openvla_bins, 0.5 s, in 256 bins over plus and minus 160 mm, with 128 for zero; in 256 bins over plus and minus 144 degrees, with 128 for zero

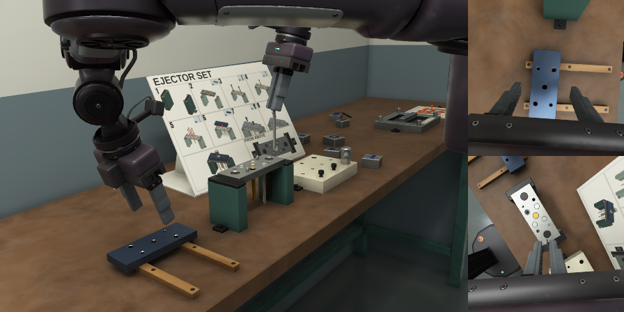R 82 -105 894, -24 96 17, -39 -26 89, 10. L -139 87 731, 26 83 50, 74 17 -65, 75. Base. Camera 375, -4 -96 -29

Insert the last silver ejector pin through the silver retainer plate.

93 152 85 128 115 124 0 128 128 128 128 128 128 174 128 128 128
